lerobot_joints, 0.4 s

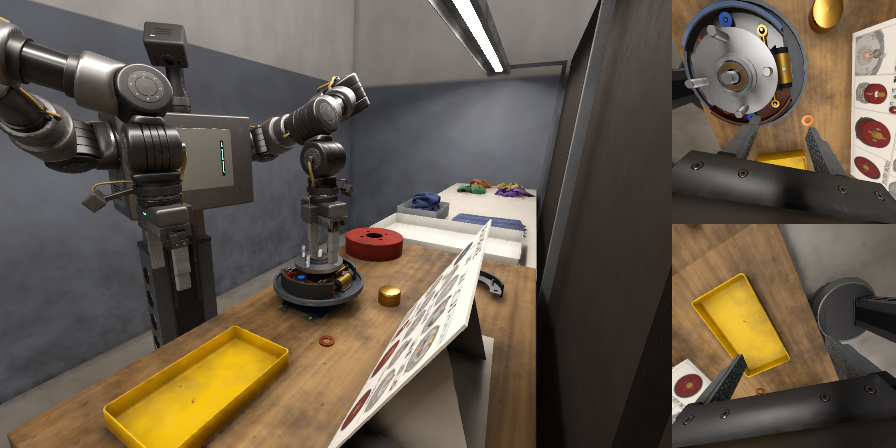R joints 119 29 -115 116 -70 18 85, 477 -205 191, 0 0 -100, -100 0 0, 110. L joints 112 9 -116 90 -68 21 72, 550 92 166, 1 0 -100, 99 -14 1, 64. Torso joints 751. Base. Camera 1037 -368 425, -67 69 -27, 71 70 2
{"right_j1.pos": 118.5, "right_j2.pos": 28.6, "right_j3.pos": -115.0, "right_j4.pos": 115.8, "right_j5.pos": -69.5, "right_j6.pos": 17.8, "right_j7.pos": 84.8, "right_grip.pos": 100, "left_j1.pos": 112.2, "left_j2.pos": 8.8, "left_j3.pos": -115.5, "left_j4.pos": 90.3, "left_j5.pos": -67.7, "left_j6.pos": 21.4, "left_j7.pos": 72.5, "left_grip.pos": 58, "t1.pos": 750.7, "forward.pos": 0.0, "left.pos": 0.0, "turn_left.pos": 0.0}

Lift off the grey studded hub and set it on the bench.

{"right_j1.pos": 118.4, "right_j2.pos": 28.6, "right_j3.pos": -115.0, "right_j4.pos": 115.8, "right_j5.pos": -69.5, "right_j6.pos": 17.7, "right_j7.pos": 84.8, "right_grip.pos": 100, "left_j1.pos": 115.8, "left_j2.pos": 18.8, "left_j3.pos": -115.7, "left_j4.pos": 111.7, "left_j5.pos": -65.4, "left_j6.pos": 16.7, "left_j7.pos": 61.9, "left_grip.pos": 68, "t1.pos": 751.3, "forward.pos": 0.0, "left.pos": 0.0, "turn_left.pos": 0.0}
